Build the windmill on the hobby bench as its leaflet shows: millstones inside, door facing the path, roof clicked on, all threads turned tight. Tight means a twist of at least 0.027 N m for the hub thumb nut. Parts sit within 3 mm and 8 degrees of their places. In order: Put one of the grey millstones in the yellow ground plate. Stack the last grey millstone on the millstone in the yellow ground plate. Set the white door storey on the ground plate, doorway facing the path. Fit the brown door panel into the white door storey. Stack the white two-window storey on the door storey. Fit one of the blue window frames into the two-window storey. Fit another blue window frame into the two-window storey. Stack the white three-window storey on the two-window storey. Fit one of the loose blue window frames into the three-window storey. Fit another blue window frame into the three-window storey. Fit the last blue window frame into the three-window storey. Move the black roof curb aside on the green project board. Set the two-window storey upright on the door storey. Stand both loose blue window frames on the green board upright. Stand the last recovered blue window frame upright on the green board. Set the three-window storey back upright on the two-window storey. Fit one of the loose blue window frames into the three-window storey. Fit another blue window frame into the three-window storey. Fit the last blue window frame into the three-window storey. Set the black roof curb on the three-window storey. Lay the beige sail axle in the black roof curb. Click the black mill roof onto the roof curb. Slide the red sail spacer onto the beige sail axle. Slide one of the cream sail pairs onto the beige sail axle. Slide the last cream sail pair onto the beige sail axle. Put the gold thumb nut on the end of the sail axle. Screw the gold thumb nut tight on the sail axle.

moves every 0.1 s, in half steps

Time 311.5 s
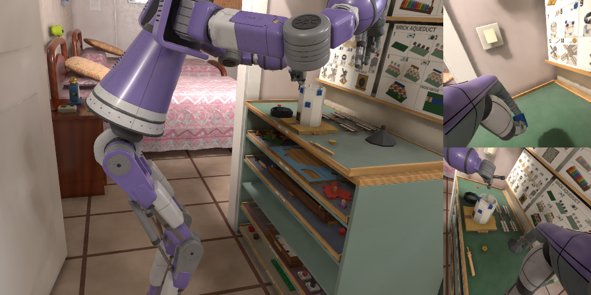C520 R602526511500600500548500588096t515490624i523605625m507605626r490540566e546511443 L598572662531591528519523405002t515465624i516438626m507456567r490458559e512537631

hold
L498484475498498500500
L494468448496496499500
L494454424496496499500i500506499r500500501
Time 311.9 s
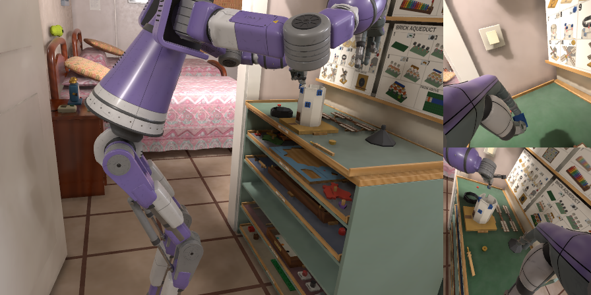C520 R602527511500600500548500588096t515490624i523605625m507605626r490540566e546511443 L597569657531591527521521404002t515465624i516438626m507456567r490458559e513537630

L492450416496494499500t501493498i500507498
L493450418496496499500t502492498i501508498m500500499r500500499
L493460432496496499500t501491498i501509498m500500498
L497468445t501490497i501509497m500500497r500499497e518480489
